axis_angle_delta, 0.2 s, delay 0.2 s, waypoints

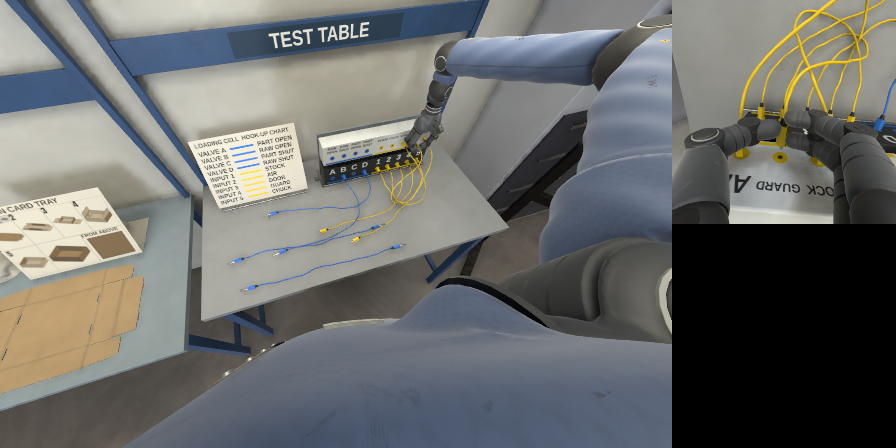R 813 -631 168, 2 -2 -100, -3 100 -2, 3, tips 0 -15 159, 15 9 160, -15 13 161. Base. Head -17 57. Camera 124 -30 846, 51 -15 -85, -29 -96 0

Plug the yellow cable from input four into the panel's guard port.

position: 1.4 0.0 0.0; rotation: -0.38 -0.19 -0.91 0.5; gripper: 0.0; thumb: 0.0 2.2 -1.6; index: 0.0 -1.7 -1.2; middle: 0.0 -2.0 -1.2
base: 0.0 0.0 0.0
head: 0.1 -0.1
